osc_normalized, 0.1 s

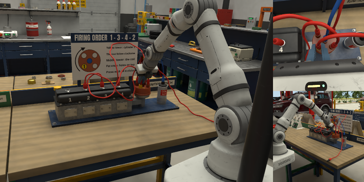R 740 -141 176, 58 -13 -80, -19 -98 1, 14. Base. Camera -302 648 559, 77 -56 -32, -58 -82 4

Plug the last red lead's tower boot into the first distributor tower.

[0.000, 0.000, -0.014, 0.000, 0.000, 0.000, 1.00, 0.000, 0.000, 0.000]
